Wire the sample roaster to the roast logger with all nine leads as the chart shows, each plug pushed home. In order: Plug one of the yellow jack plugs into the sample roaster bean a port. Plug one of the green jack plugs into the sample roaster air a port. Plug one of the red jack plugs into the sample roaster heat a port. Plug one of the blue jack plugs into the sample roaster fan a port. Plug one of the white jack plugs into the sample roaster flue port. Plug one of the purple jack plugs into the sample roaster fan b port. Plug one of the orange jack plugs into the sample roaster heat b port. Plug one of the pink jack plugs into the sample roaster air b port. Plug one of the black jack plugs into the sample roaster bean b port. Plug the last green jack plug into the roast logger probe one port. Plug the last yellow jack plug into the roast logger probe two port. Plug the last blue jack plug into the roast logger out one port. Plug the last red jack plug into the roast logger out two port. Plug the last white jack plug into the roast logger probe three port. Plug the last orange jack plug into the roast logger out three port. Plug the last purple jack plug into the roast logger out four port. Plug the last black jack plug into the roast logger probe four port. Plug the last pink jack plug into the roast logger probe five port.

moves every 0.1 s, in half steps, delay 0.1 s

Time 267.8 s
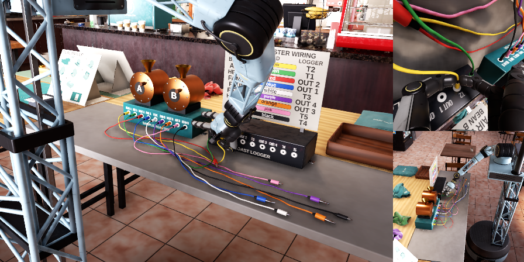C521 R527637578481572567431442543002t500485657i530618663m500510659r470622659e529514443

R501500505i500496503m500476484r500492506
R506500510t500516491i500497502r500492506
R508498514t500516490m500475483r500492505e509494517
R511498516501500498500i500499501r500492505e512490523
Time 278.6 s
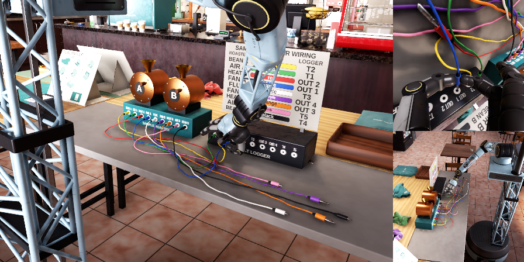C521 R533636565479577560430445546006t500483659i530592677m500512661r470604673e534500442

hold
R503500507497498501500
R507500511495498504500
R510500515495498504500
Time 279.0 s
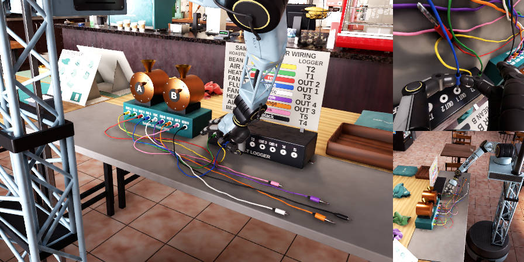C521 R533636566479577560430445546006t500483659i530593676m500513661r470606672e534500443

R508500514495498504500
R509498512
R509498512
R507500511
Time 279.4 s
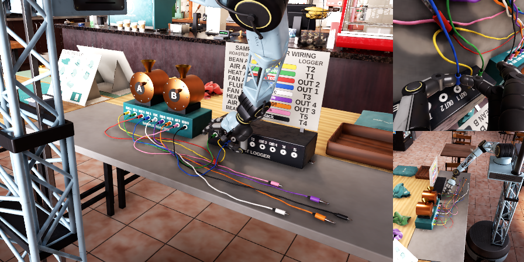C521 R535636568476578557431445547006t500483659i530593676m500513661r470606671e536500447

R507500511
R507500509
R502500504
hold
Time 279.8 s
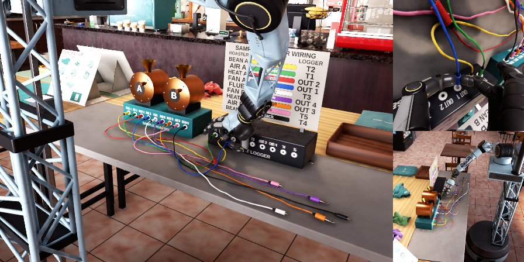C521 R536636570476578557431445547006t500483659i530593676m500513661r470606671e536500449

hold
R501500503t500509494i500501500m500486492r500502499
Rt500510494m500485491
R503500507
R506500510
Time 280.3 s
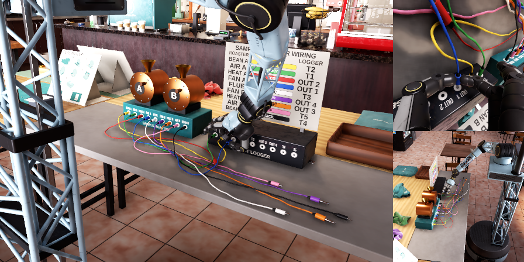C521 R536636570476578557431445547006t500483659i530594676m500513661r470607671e536500449

R507500511
R509498512t500511493m500484490
R510498515t500512492m500481488
R508500514t500514491m500479486
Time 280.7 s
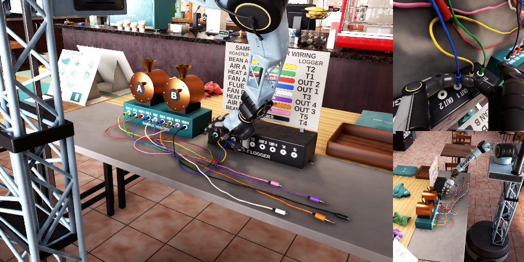C521 R537636572476578557431445547006t500483659i530594676m500513661r470608670e536501451

Rt500516490m500476484
R505500508t500518488m500474482
Rt500519487m500471480
hold
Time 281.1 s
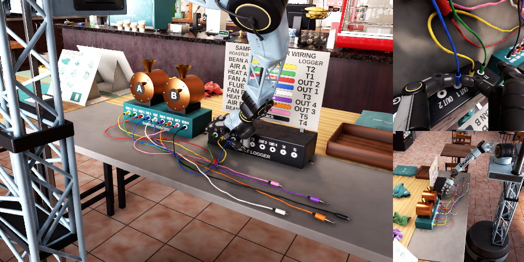C521 R538636573476578557431445547006t500484659i530594676m500513661r470608670e536501452

hold
R502500504t500510494m500484491
R502500501t500501500m500499500
Rt500499500m500501500
R500500500
Rt500498500m500501500
Rt500498500m500502500
R494504494505502499500t500494500i500502499m500505500r500501499
R489506491514504497500t500495499i500515492m500505499r500509494
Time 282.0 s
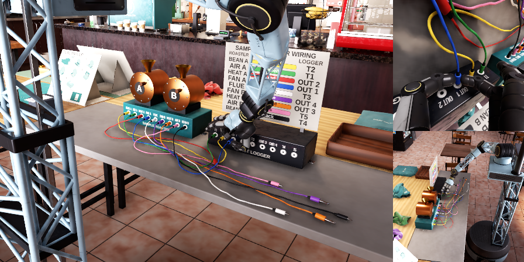C521 R538636573476578557431445547010t500481659i530594676m500514661r470608670e536501452

R485508486517506494500t500497499i500520489r500510493
R484506488517506494500t500500499i500517490r500511491
R490504494511504497500i500514490r500509492
Rt500501500i500512491r500507494
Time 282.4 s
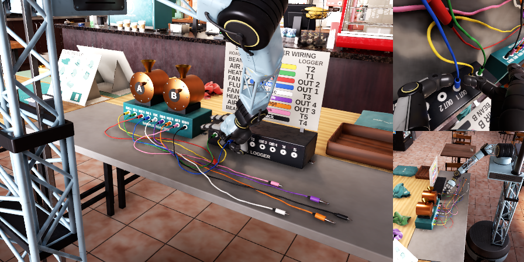C521 R535637571481572566431442543018t500478658i530613666m500519660r470618663e531509442

Rt500501500r500505496
Rt500502500i500506495m500498500r500503498
Rt500505500m500495500r500501499
Rt500505500m500495500
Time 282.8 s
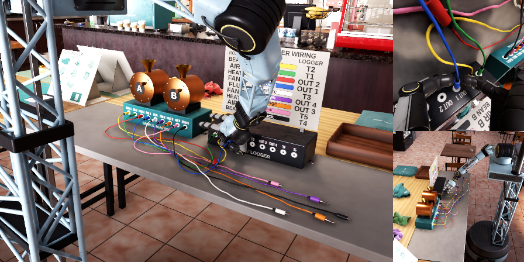C521 R535637571481572567431442543016t500479658i530624658m500518660r470625657e529511439

Rm500495500
Rt500504500m500495500
Rt500504500m500495500
Rt500498500m500495500
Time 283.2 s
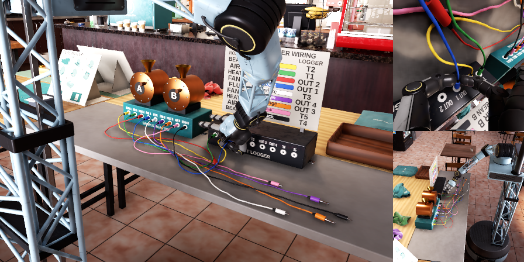C521 R535637571481572567431442543005t500484658i530625657m500512660r470621660e529511439

Rt500503498i500499501m500495497r500503497
Rt500510494i500494505m500484490r500500499
Rt500517489i500493506m500476482r500497503
R502500501t500519488i500492506m500473480r500494505
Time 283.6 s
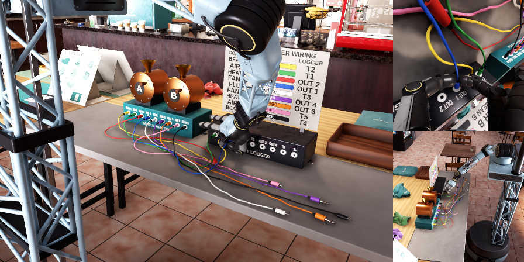C521 R535637571481572567431442543002t500485658i530622659m500509660r470619662e529511439

R505500508i500492506r500494505
R509498512t500518489i500492506r500493505
R512496519i500492505m500473481r500494504
R517496522i500492505r500496503
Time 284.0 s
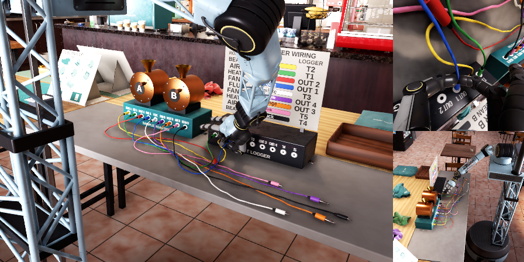C521 R535637572481572567431442543000t500486657i530612666m500509659r470611668e530511440

R520496526i500492505r500495503
R518496525i500492505
Ri500492505r500498501
Ri500492504r500497501
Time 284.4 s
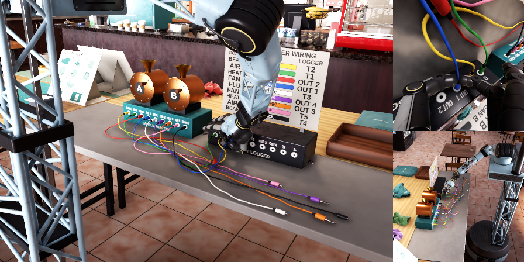C521 R537638574480572567431442543000t500486657i530603672m500509659r470605672e530512443

Ri500494503r500496502
hold
Ri500497501r500495503
R513494517
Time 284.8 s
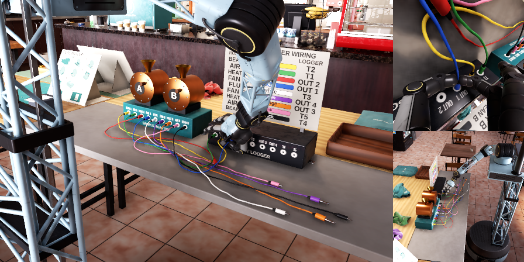C521 R537638574481572567431442543000t500486657i530596676m500509659r470602673e530512442

hold
R511494513t500515491i500503499m500476484r500501499
R506494506t500506495i500514493m500489492r500512493
R504494500501500498500t500496500i500521488m500504499r500520487
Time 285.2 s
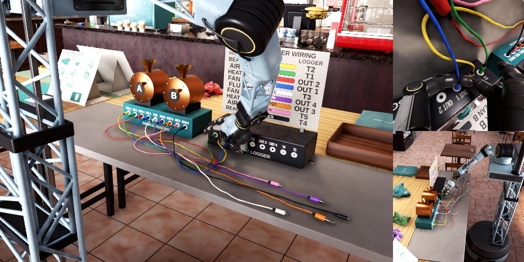C521 R537638574481572567431442543000t500486657i530596676m500509659r470599675e530512442

R503496499t500493501i500525483m500510501r500516489
Rt500493501i500517488m500511501r500513490
R500498500t500494501i500511491r500510492
R500494496t500497500m500503500
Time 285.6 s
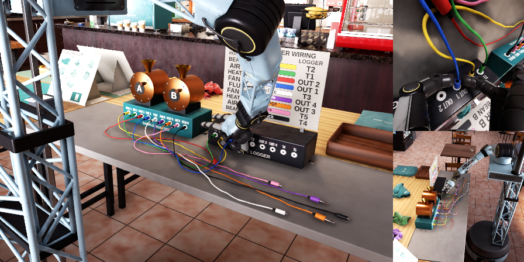C521 R537637574481572567431442543015t500480658i530622659m500518660r470619662e530512442

R502486485t500499500
R501476468t500501500m500499500
R499464451
R495466450498506499500
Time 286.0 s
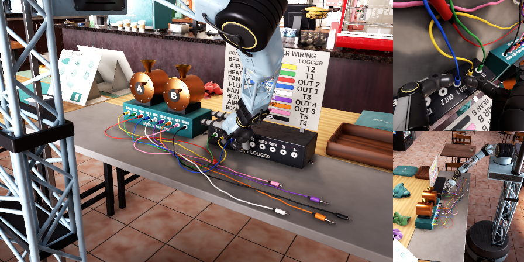C521 R537634569482572567431442543018t500478657i530624657m500520660r470625657e530509439

R491478464498518496500e515436486
R482492483496528495500
R482496491496532495500
R485494493495532497500e553388613
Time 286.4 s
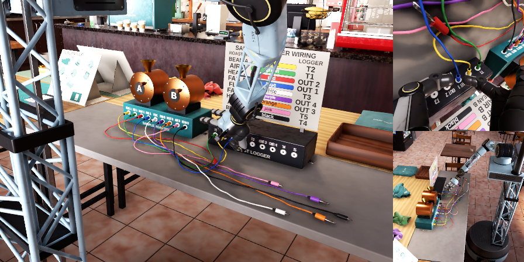C521 R535630563492573568436445553017t500479658i530625657m500519660r470625657e533496436

R487494490495534497500e539412614
R487494487491538495500e530424618
R484496488490546494500e524434628
R483496490487554495500e514456632
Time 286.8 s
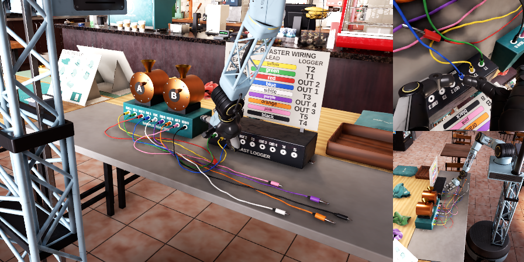C521 R533629560511576564451448570017t500479658i530625657m500519660r470625657e542477458

R483496490487556495500e507472621
R484496488484556495500e501488603
R485498491486556496500
R484500492485558498500
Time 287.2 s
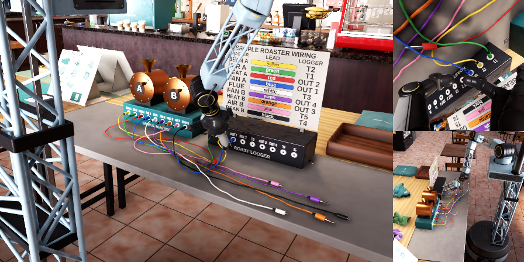C521 R531628558535580548480456588017t500479658i530625657m500519660r470625657e544471479

R482496494484558500500
R482496494485558502500e491514569
R484498495486558503500e493518551
R485498494488558504500e492520544
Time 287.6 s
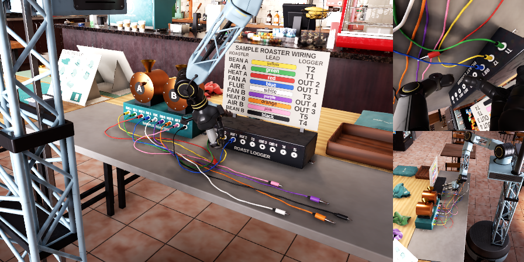C521 R529627555549584523517465592017t500479658i530625657m500519660r470625657e543472493

R486496496487556506500e493516540
R483498497486556508500e494518529
R486498496488558509500e495522520
R487498495489558510500e496524511
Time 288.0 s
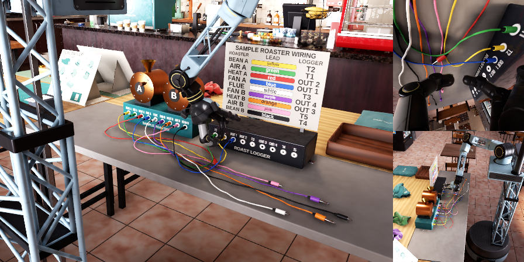C521 R526626553549587497552474581017t500479658i530625657m500519660r470625657e542476500

R484500495491556511500e497524505
R483502497493556512500e499526495
R484504500495556513500e499528490
R489506503496556511500e498532487
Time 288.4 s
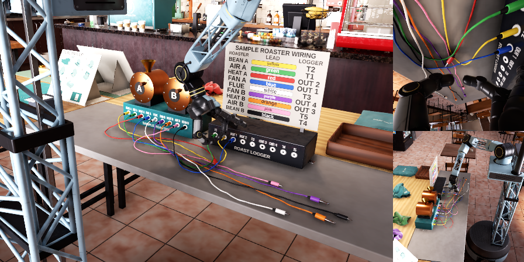C521 R523626551537589475581482556017t500479658i530625657m500519660r470625657e541480501

R493510512496552511500e497536489
R500512516498542511500
R501510517499530509500
R503506511500518504500
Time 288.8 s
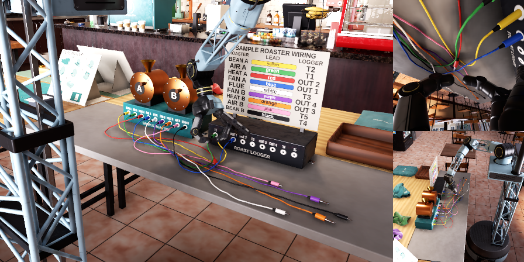C521 R521628552521591464595489529017t500479658i530625657m500519660r470625657e540487499

R500504507499508502500
hold
R500500500
hold
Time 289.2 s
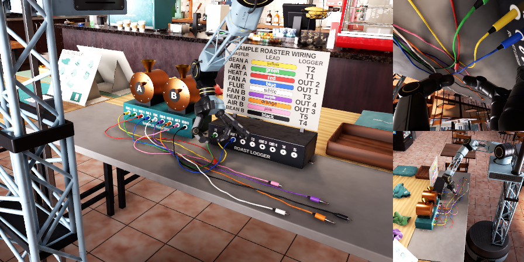C521 R522629554516591461598492521017t500479658i530625657m500519660r470625657e540489499

hold
hold
R500508500t500502500m500498500
R499520497500502500500t500502499i500499502m500496498r500499501
R499532495t500501500i500500501m500499500r500500499
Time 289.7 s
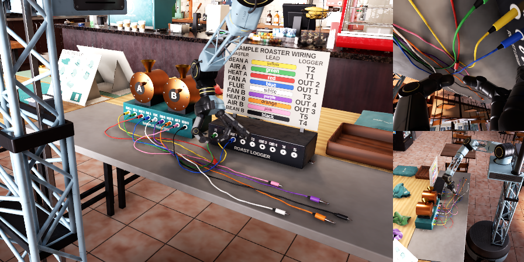C521 R522629553516591462597491521016t500479658i530625657m500519660r470625657e540489499

R502538492t500501499i500499501m500497499r500499500
R503540488502502501500t500505498i500496503m500492497r500497502e496530488
R503538483t500501500i500501499m500499500r500503497
R507532476t500500501m500502502r500503497
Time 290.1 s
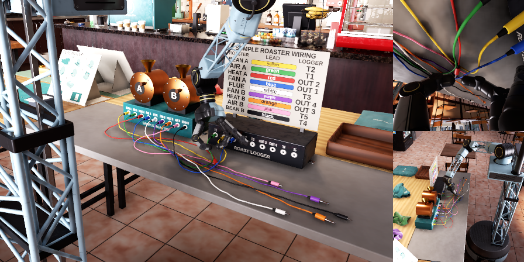C521 R522637552515591461598492519010t500481657i530623658m500515658r470619662e539494499

R508528475r500507494
R506528474
R505524480
R502518492
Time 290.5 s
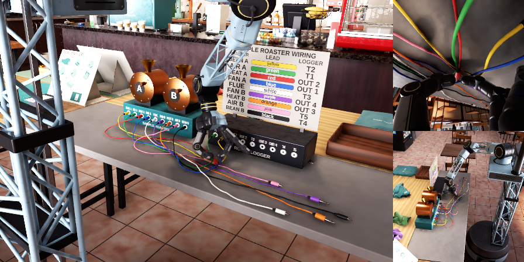C521 R523643547515591462598492519011t500482658i530625657m500516660r470621660e539497496

R501510503r500502498
R500506504
hold
Rm500501500r500503497
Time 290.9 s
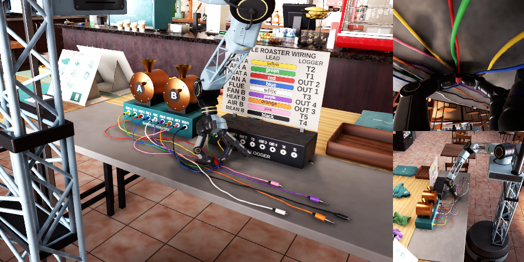C521 R524645547515591462598492519012t500481658i530625657m500516660r470623659e538499496

Rt500502501m500498500r500502498
Rt500505500m500495500
hold
R500500500t500500499m500499499
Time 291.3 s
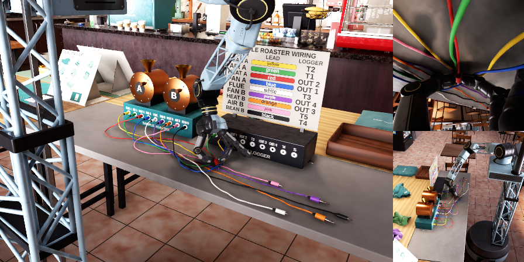C521 R523646547515591462598492519009t500483658i530625657m500515660r470622660e538499496

Rt500503498i500497502m500494496r500501499
Rt500504498i500494505m500493496r500499500
Rt500503499i500493506m500494498r500499501
Rt500504498m500494497r500499500
